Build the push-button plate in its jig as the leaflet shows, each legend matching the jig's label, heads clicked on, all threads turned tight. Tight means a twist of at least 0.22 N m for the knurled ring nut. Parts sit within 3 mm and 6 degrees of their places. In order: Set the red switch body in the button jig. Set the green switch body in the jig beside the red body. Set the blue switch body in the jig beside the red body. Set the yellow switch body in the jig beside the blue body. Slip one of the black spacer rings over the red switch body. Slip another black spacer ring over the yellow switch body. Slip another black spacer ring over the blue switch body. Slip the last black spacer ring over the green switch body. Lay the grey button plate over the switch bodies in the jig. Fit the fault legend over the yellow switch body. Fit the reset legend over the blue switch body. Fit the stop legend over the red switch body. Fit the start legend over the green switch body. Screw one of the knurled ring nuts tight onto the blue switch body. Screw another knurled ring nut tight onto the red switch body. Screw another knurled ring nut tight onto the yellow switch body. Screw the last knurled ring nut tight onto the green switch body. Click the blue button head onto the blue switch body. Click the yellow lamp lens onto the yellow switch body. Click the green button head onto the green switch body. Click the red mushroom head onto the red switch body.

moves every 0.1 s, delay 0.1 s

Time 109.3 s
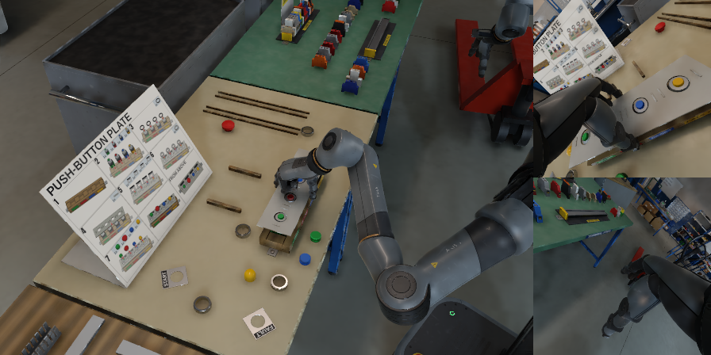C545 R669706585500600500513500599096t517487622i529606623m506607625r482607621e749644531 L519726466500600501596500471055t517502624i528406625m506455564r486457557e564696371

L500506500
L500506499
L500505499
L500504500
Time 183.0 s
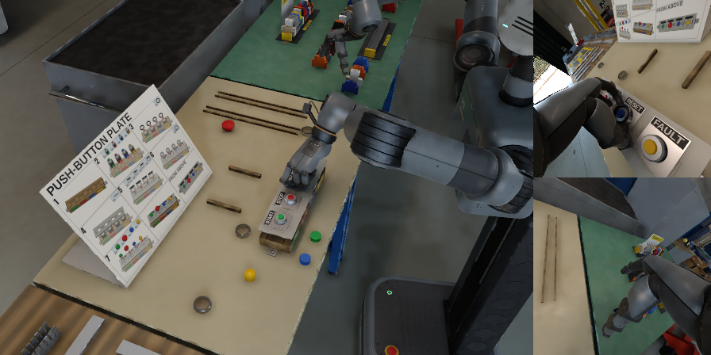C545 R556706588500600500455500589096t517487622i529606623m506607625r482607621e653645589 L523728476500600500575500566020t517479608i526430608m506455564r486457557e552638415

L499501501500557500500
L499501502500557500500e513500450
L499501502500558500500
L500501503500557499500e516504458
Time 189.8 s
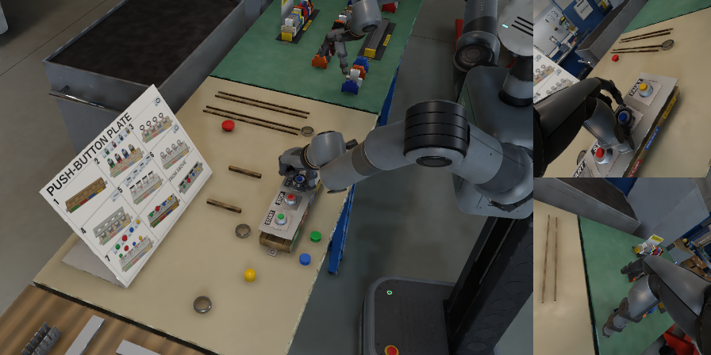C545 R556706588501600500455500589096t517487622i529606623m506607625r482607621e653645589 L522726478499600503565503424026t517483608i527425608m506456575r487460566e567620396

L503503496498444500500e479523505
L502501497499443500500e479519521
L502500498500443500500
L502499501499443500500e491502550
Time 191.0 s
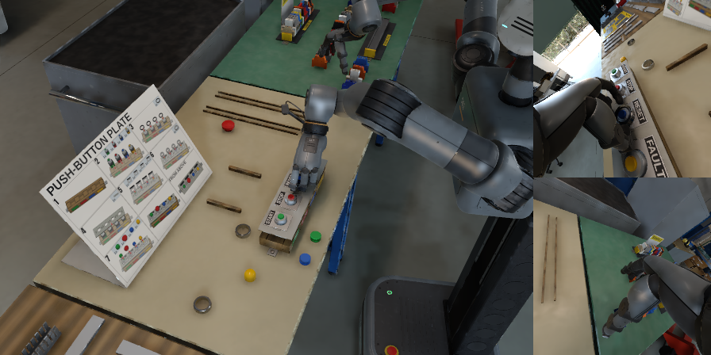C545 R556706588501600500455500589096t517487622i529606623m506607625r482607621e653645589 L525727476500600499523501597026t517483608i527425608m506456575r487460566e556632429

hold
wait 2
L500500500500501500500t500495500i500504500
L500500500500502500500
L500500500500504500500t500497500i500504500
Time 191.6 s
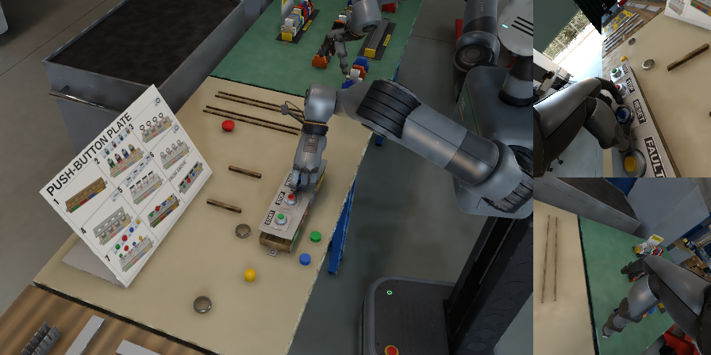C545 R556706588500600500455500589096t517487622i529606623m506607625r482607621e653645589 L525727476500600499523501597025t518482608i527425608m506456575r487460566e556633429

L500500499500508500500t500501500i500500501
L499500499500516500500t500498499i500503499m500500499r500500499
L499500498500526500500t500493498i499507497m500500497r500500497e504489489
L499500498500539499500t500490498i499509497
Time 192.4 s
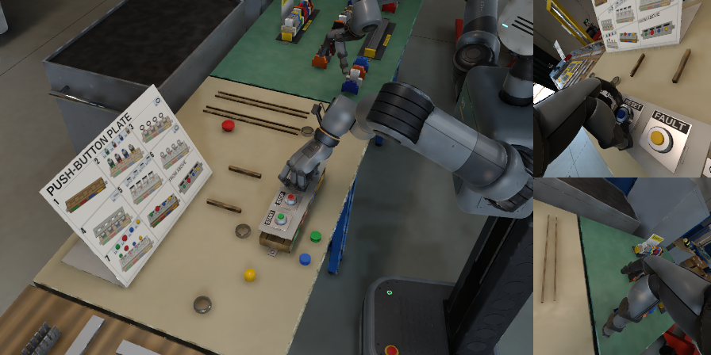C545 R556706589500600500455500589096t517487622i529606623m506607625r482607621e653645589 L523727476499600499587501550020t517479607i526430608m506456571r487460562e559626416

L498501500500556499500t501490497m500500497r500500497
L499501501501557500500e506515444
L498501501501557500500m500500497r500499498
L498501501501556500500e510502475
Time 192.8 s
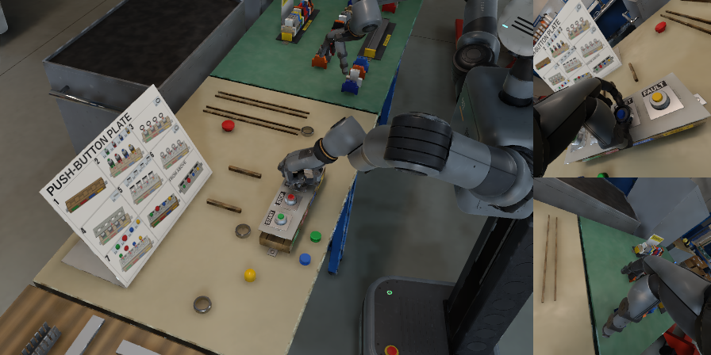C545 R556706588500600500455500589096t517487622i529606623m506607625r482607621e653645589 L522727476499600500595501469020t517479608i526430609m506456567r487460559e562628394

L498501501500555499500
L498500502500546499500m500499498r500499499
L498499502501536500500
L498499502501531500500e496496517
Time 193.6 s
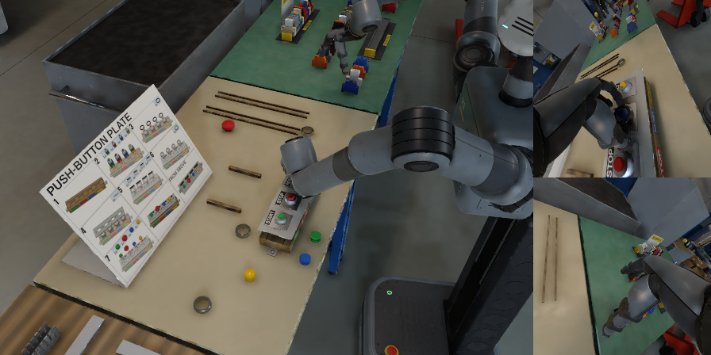C545 R556706588500600500455500589096t517487622i529606623m506607625r482607621e653645589 L522727477500600502493502400020t517478608i526430609m506455563r487458557e562626399

L501500503499556500500e473546514
L501500502499555499500
L502500501500555499500
L503500502500557500500
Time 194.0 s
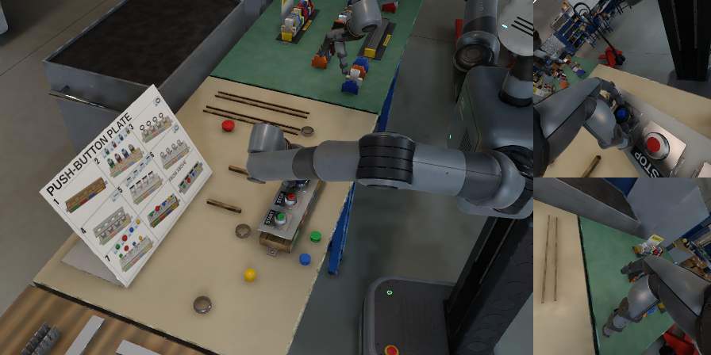C545 R556706588500600500455500589096t517487622i529606623m506607625r482607621e653644589 L522727478500600501429501430020t517478608i526430609m506455563r487458557e551642406

L503499502499556500500
L503499501499556500500
L503499501500556500500
L503499500499555500500
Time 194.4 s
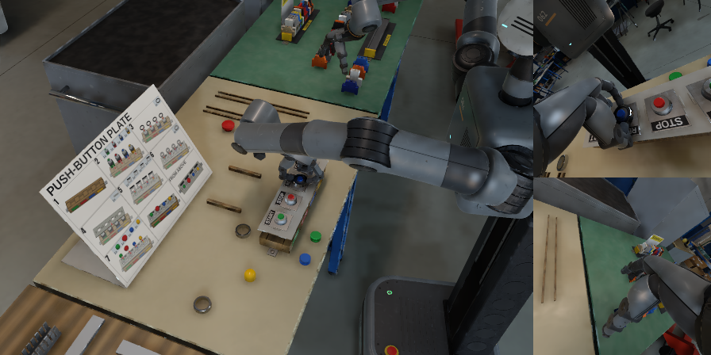C545 R556706588501600500455500589096t517487622i529606623m506607625r482607621e653644589 L524728478501600500401501516020t517478608i526430609m506455563r487458557e549648424

L502499500499552500500e509489527
L502499500499540500500
L501499499500526500500
L501499500500512500500
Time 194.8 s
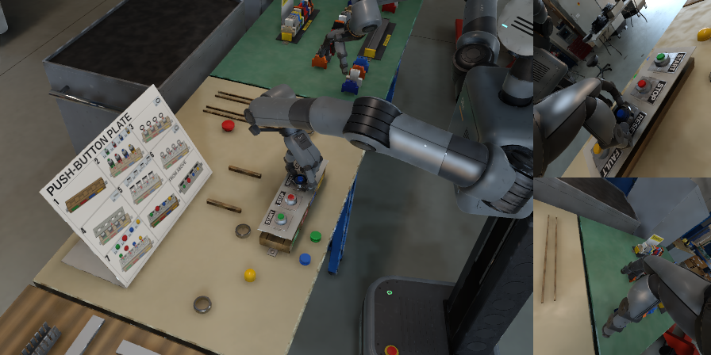C545 R556707589501600500455500589096t517487622i529606623m506607625r482607621e653645589 L524728477501600499437501577020t517478607i526430609m506455563r487458557e552644434

L501499500500503500500
hold
hold
hold
Le504494506
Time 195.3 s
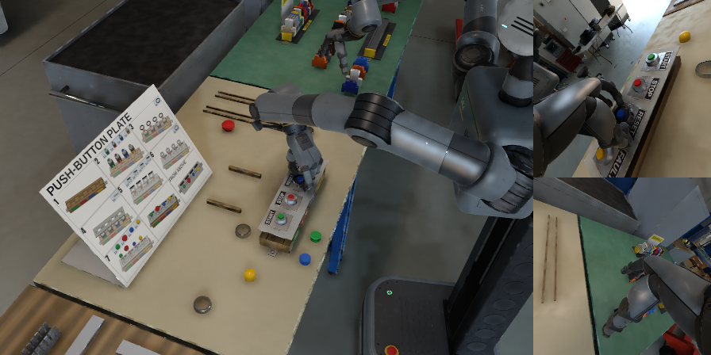C545 R556706588501600500455500589096t517487622i529606623m506607625r482607621e653645589 L524728477501600499445501584020t517478608i526429609m506455563r487458557e553643434

Le507490510
Lt501494499i499507498r500499500e507490509
L501499500500498500500t500499500i500502500r500499500
L500499500500494500500t500501500i500499500r500501500
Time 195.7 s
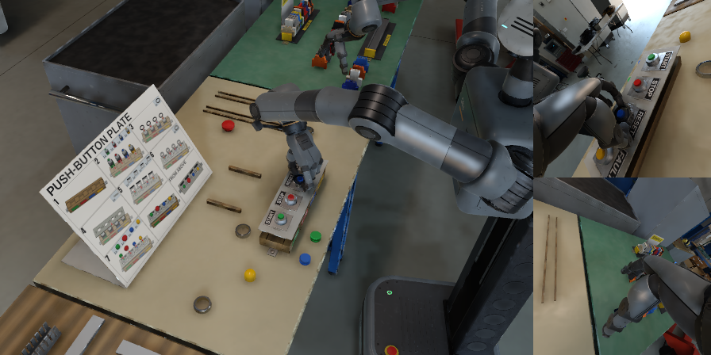C545 R556706588501600500455500589096t517487622i529606623m506607625r482607621e653645589 L524728477501600499445501584020t517478607i526429609m506455563r487458557e555640437

L500498500500485500500t500502500i500498500r500501500
L500497501500474500500t500502499i500498499
L499498502500460501500t500503499i500498499e489515480
L499500501501449501500i500498500m500500501
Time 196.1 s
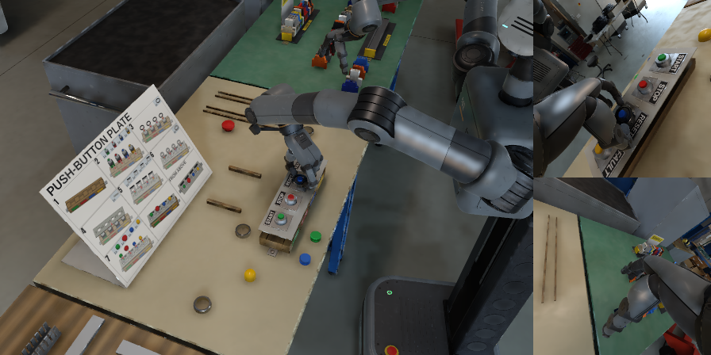C545 R556706588500600500455500589096t517487622i529606623m506607625r482607621e653645589 L525727478501600499433501574023t517480608i526428609m506455563r487458557e554642436

L497501500501444500500t500501500m500501505r500501505e488514461
L497500500501443500500m500502507r500502506
L498500500501443500500i500499500m500501508r500502506
L499500501501443500500m500500506r500500505
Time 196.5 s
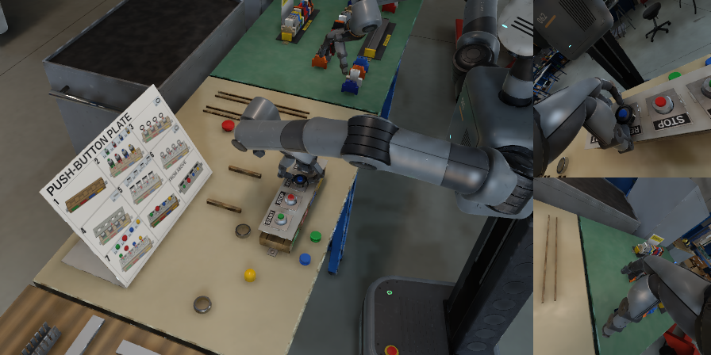C545 R556706588501600500455500589096t517487622i529606623m506607625r482607621e653645589 L523727478501600500400501498025t517483607i526426609m506456568r487460561e549647421

L499500500501443500500m500500504
L498500499501443500500r500499503
L498500498501443500500m500500501e518480457
L499500498501444501500r500500501
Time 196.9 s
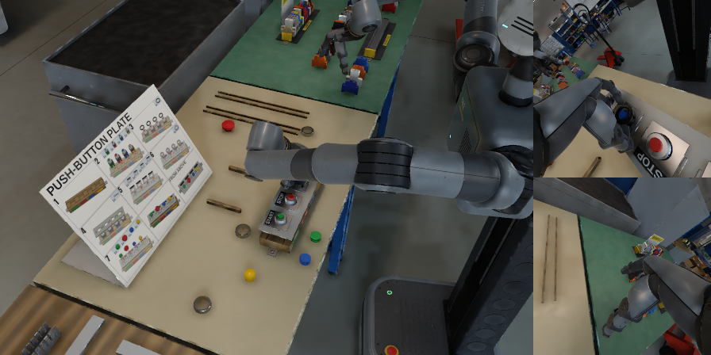C545 R556706588501600500455500589096t517487622i529606623m506607625r482607621e653645589 L522727478501600501436501423025t517482607i527425609m506457574r487460566e552642400

L500499498500443501500e524471476
L500499498500447501500m500500501
L500499498500459501500
L500499499501471501500
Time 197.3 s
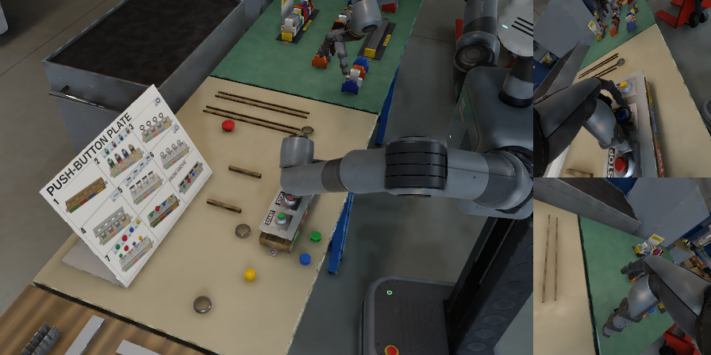C545 R556706588501600500455500589096t517487622i529606623m506607625r482607621e653645589 L522727477501600501503501400025t517482607i527425609m506456574r487460567e561631391

L500500499500476501500
L500500499500477501500
L500499500500475501500
L501500500500469500500e507485515
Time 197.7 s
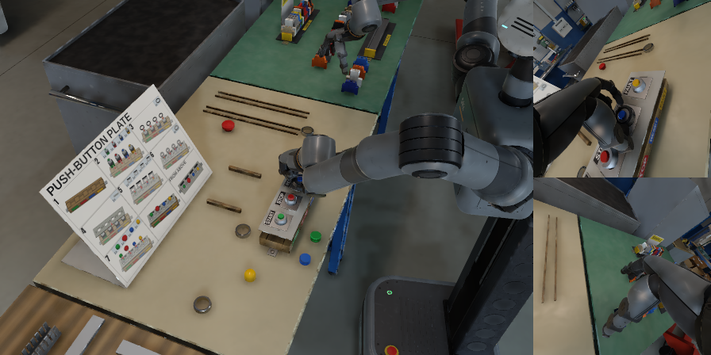C545 R556706588501600500455500589096t517487622i529606623m506607625r482607621e653645589 L522727477500600502550502413025t517482607i527425609m506457575r487460567e566623394

L501500498499464500500t501500500e503492511
L502501498499459500500e496501507
L502501499499451501500e486514506
L502501499499446501500e478523511
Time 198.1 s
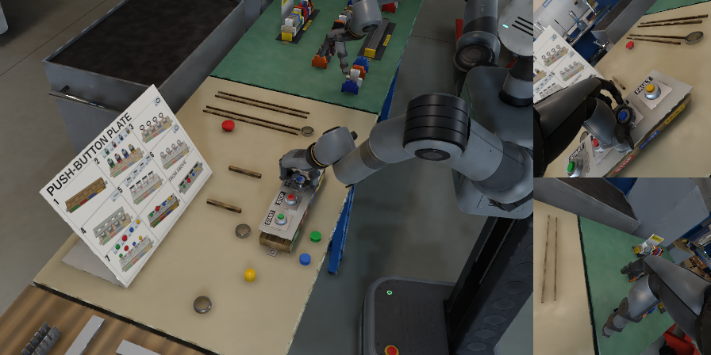C545 R556706588500600500455500589096t517487622i529606623m506607625r482607621e653645589 L522727476500600502587501451025t517482607i527425609m506457575r487460567e567619399

L503501498499444500500
L502500500499443500500
L503499502499444501500
L503499503499444501500e493510546
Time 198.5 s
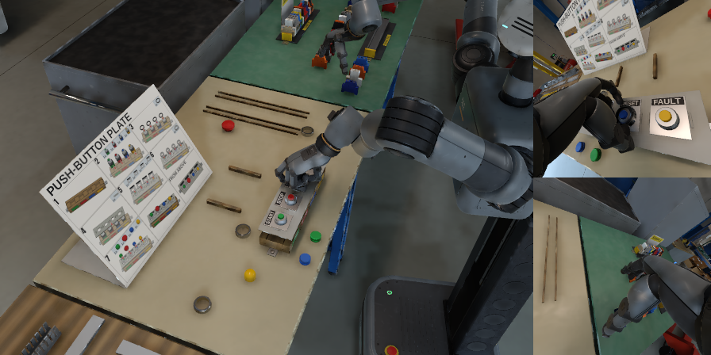C545 R556706588501600500455500589096t517487622i529606623m506607625r482607621e653645589 L523727475499600501598500521025t517482607i527425609m506457575r487460567e560625410

L502500503500444500500e497509545
L502501503500449500500
L501502503500461500500e497512525
L501503503500475499500
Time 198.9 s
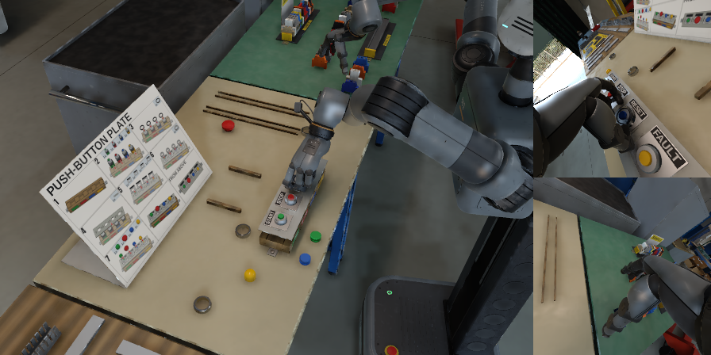C545 R556706589500600500455500589096t517487622i529606623m506607625r482607621e653645589 L524727476499600499544501590025t517482607i527425609m506457575r487460567e558629427

L500501502500489500500
hold
hold
hold
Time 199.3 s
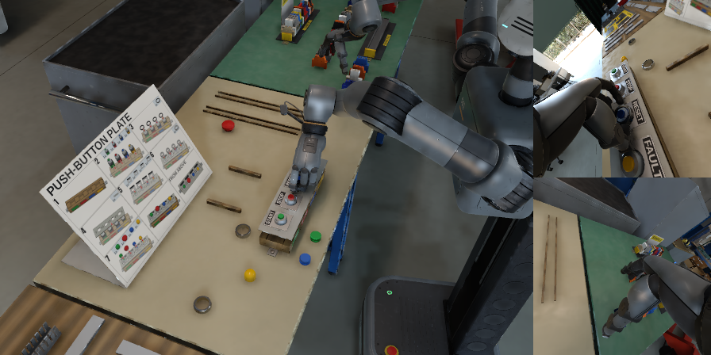C545 R556706588500600500455500589096t517487622i529606623m506607625r482607621e653645589 L524728476499600499522501598025t518482607i527425609m506457575r487460567e557632431

Lt500495500i500505500
L500500500500502500500
L500500499500505500500i500505500
L500500499500508500500t500501500i500501500
L500500499501516500500t500497499i500505498m500500498r500500498
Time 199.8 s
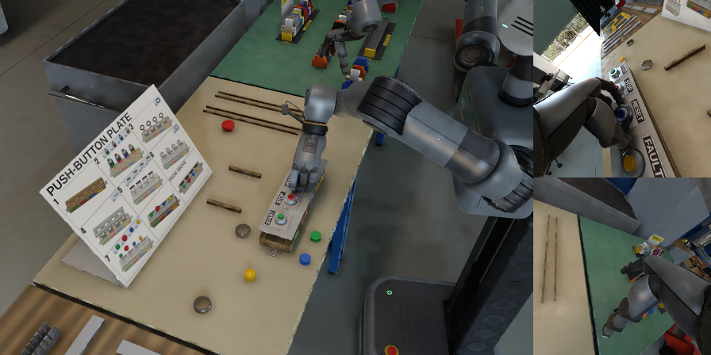C545 R556706588501600500455500589096t517487622i529606623m506607625r482607621e653645589 L524728476500600499526501597021t518480608i526428609m506457575r487460567e557632430

L500500499500526499500t500492498i499508497m500500497r500500497
L499500498500539500500t500490498i499509496e505486480
L498500498500550500500t500490498i499510497m500500497r500500497
L499500498500554500500t501490498m500500497r500500497
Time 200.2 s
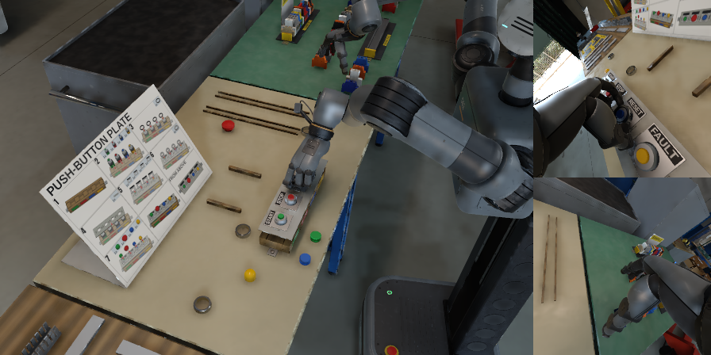C545 R556706588501600500455500589096t517487622i529606623m506607625r482607621e653644589 L524728476500600499553501585020t517479607i526430609m506456573r487460565e558628425

L498500498500555500500m500500497e507491456
L498500499501556499500m500500497r500500497
L499501500501557499500
L499501501501557499500t501490497m500500497r500500497e503521438
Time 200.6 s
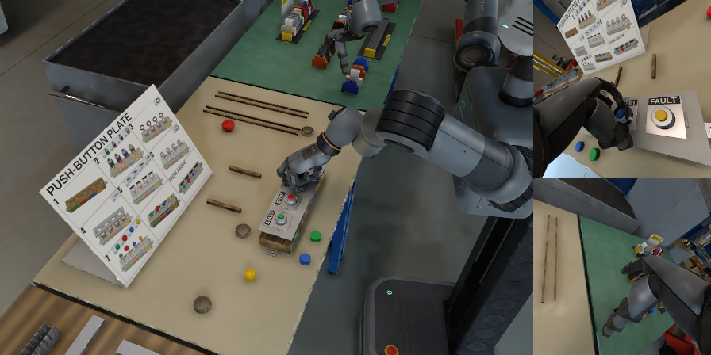C545 R556706588500600500455500589096t517487622i529606623m506607625r482607621e653645589 L523728476499600500599501511020t517479608i526430609m506456569r487460561e561624407

L499501501500556500500
L498501501501556500500m500500497r500499498
L499501501501554499500e510487499
L499500501501541500500
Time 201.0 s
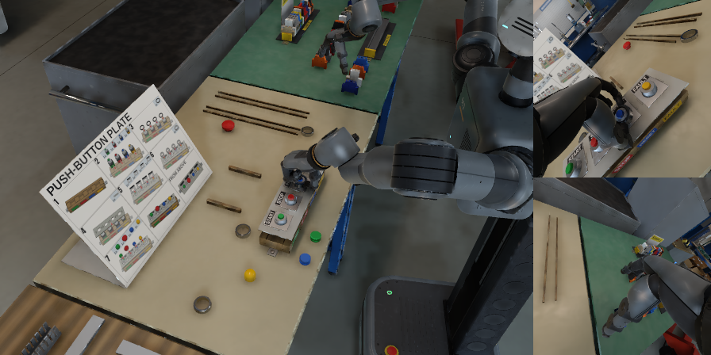C545 R556706588500600500455500589096t517487622i529606623m506607625r482607621e653645589 L522728476499600501574501433019t517479608i526430609m506456566r487459558e563630387

L498500502500528500500i499510496m500499498r500499499
L498499502500522500500
L498499503501521500500e497496516
L499499502500521500500e492508503
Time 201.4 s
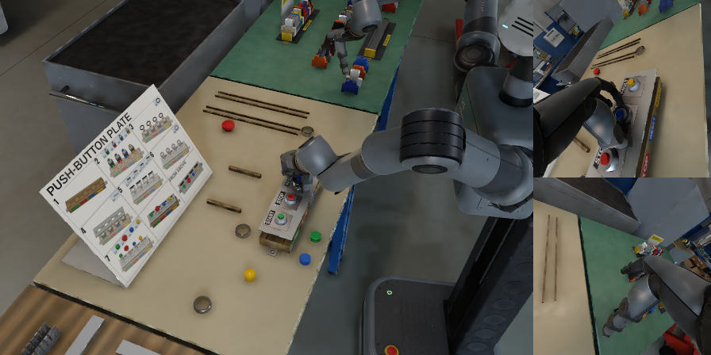C545 R556706588500600500455500589096t517487622i529606623m506607625r482607621e653645589 L522728477499600501537502407020t516479607i526430609m506456564r487458557e566622396

R500500500 L499500501499531499500e487514504
L500500503500545499500e480525507
L501500503500553500500e475536508
L501500502500556500500e473543511
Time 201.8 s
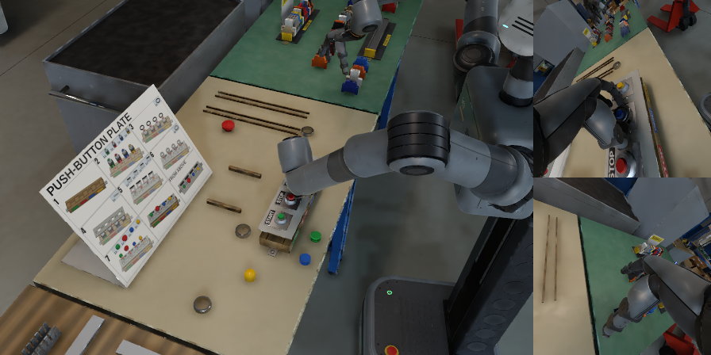C545 R556706588500600500455500589096t517487622i529606623m506607625r482607621e653644589 L522728478500600502495502400020t517479608i526430609m506455563r487458557e560628398

L501500502499556499500e475544519
L501500502499556499500
L501500502499555500500
L502500502500556500500
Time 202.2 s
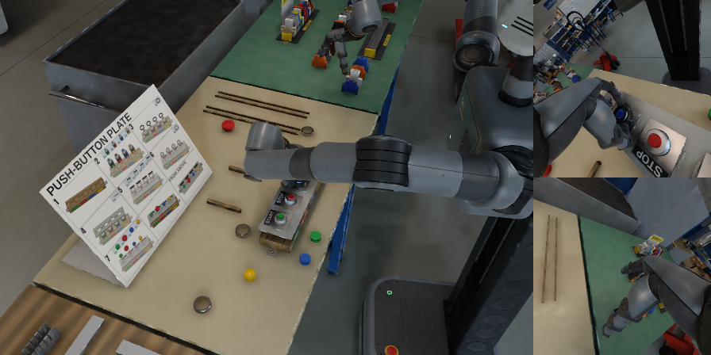C545 R556706588501600500455500589096t517487622i529606623m506607625r482607621e653644589 L523728478501600501417501444020t517479608i526430609m506455563r487458557e551644406

R500500500 L502499502500556500500
L502499501499556500500
L502499501499556500500e507496537
L502499501499556500500
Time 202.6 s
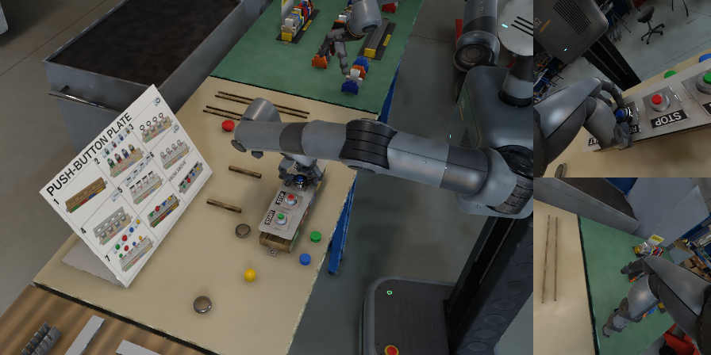C545 R556706588501600500455500589096t517487622i529606623m506607625r482607621e653644589 L524728477501600500403501524020t517479608i526430609m506455563r487458557e549649424

L502499500500547500500
L502499500500535500500
L501499500500520500500
hold
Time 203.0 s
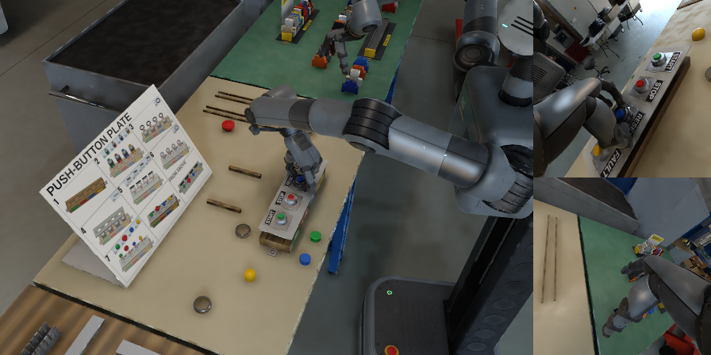C545 R556707589501600500455500589096t517487622i529606623m506607625r482607621e653645589 L524728477501600500436501577020t517479607i526430609m506455563r487458557e552645433

hold
L501499501500500501500
Le505492506
Le509486512
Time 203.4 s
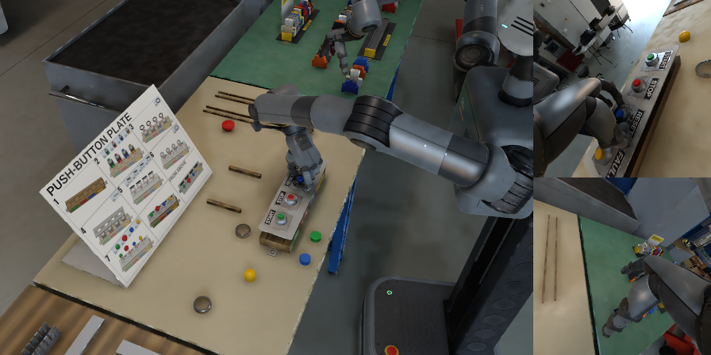C545 R556706588501600500455500589096t517487622i529606623m506607625r482607621e653645589 L524728477501600499445501584020t517479607i526430609m506455563r487458557e552644434

L501499500e511484515
Le513484516
Le514486517
Lt501494499i499506498e511490514
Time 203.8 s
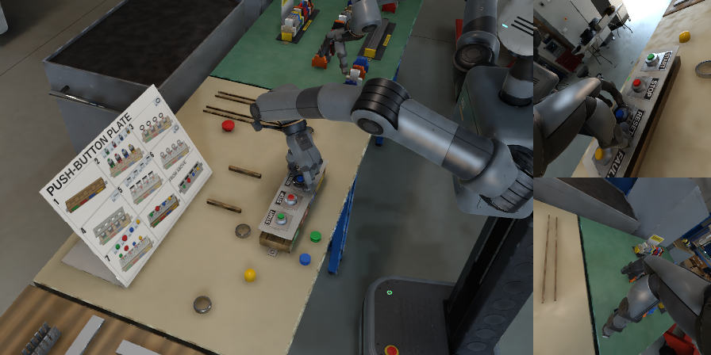C545 R556706588501600500455500589096t517487622i529606623m506607625r482607621e653645589 L524728477501600499445501584020t517479607i526430609m506455563r487458557e557638440

L500499500500498500500t500499500i500501500
L500498500500493500500t500501500i500499500e496504495
L500497500500484500500t500502500i500499500e489510486
L500497501500473500500t500503499i500498499e483518476
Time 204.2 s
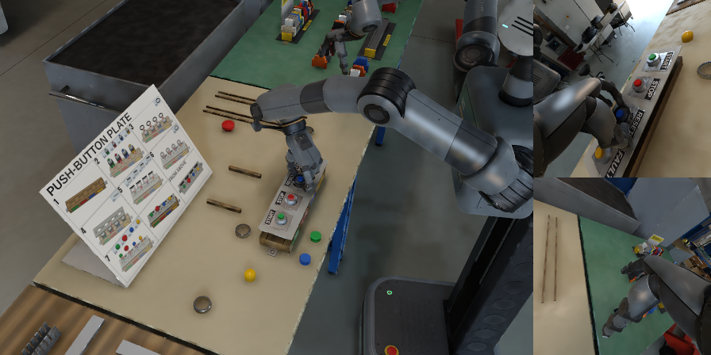C545 R556706588500600500455500589096t517487622i529606623m506607625r482607621e653645589 L524728477501600499442501581021t517479608i526428610m506455563r487458557e559637443

L500499501501459500500t500503500i500498500e478526464
L499501500501448500500t500502500i500497500m500500501r500500501e481523459
L498501500500444500500i500498500m500501505r500501505e487516457
L498501501500443500500m500500506
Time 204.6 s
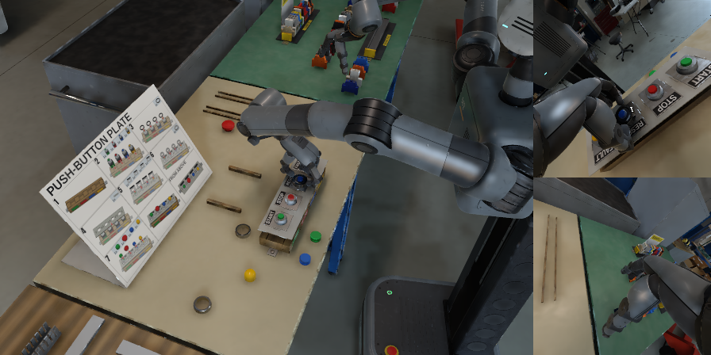C545 R556707589500600500455500589096t517487622i529606623m506607625r482607621e653645589 L524727478501600500412501547025t517482608i526426609m506455563r487458557e551645429

L499500501501442500500m500500506r500501505
L499499500501443500500m500500506r500501505
L499500499501443500500m500500505r500501505
L499500499501443501500m500500504
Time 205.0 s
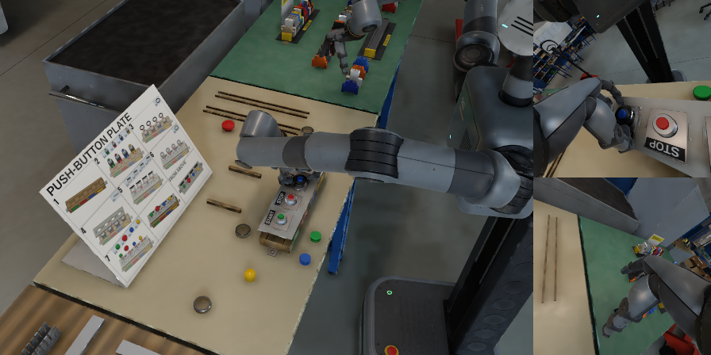C545 R556706588500600500455500589096t517487622i529606623m506607625r482607621e653645589 L523727478501600500411501455026t517483608i527425609m506456571r487459563e550645410

L499500499501443501500
L499500498501444500500
L500500498500443500500
L500499498500448501500
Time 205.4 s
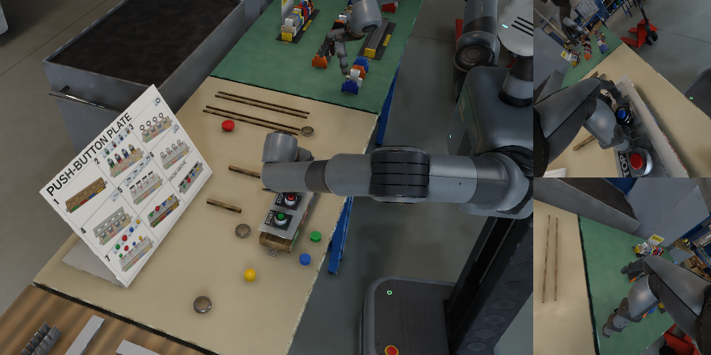C545 R556706588501600500455500589096t517487622i529606623m506607625r482607621e653645589 L522727477501600501475501403026t517483608i527425609m506456574r487460566e557638392

L500499499501461501500
L500500499501473501500
L500500499500477501500
L500500500500478501500
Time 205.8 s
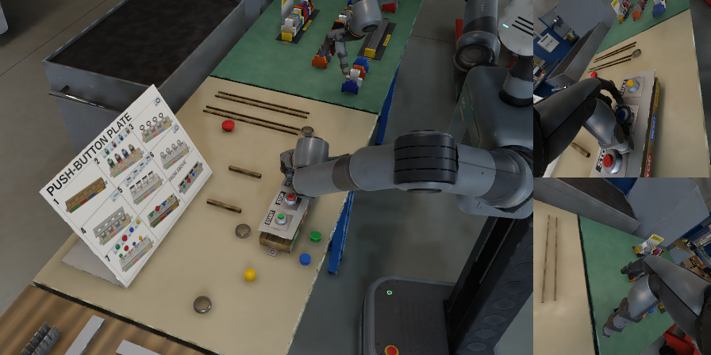C545 R556706588500600500455500589096t517487622i529606623m506607625r482607621e653645589 L522727477500600502535502406026t517483608i527425609m506456575r487460566e563628390

L500499500500477500500
L500499499500471500500
L500500498499466501500e505489512
L502502496498462500500e498499508
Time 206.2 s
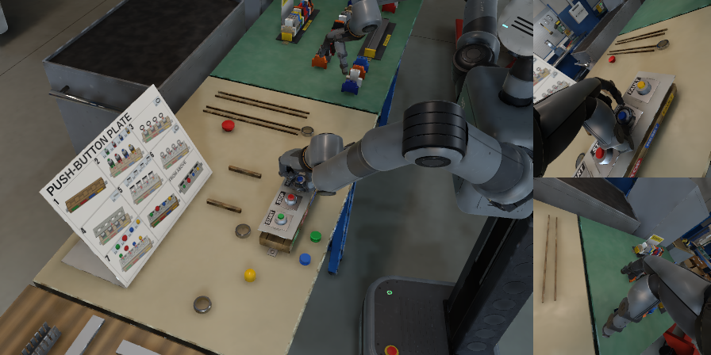C545 R556706588501600500455500589096t517487622i529606623m506607625r482607621e653645589 L522727477500600503561503421026t517483608i527425609m506456575r487460566e567619397

L502501499499454500500e489511506
L502501499499447500500e479523508
L503501498499444500500e479520523
L502500499499444500500
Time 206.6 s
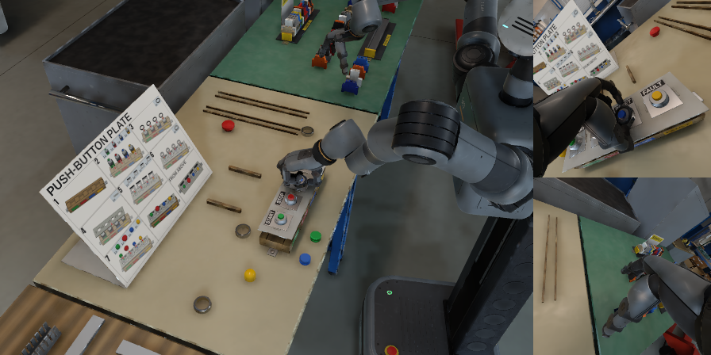C545 R556706588500600500455500589096t517487622i529606623m506607625r482607621e653645589 L522727476499600502596501473026t517483608i527425609m506456575r487460566e563623400

L502500502499444501500
L503499503499443501500e493508548
L502500503500444500500t501500500e497507546
L502500503500447500500
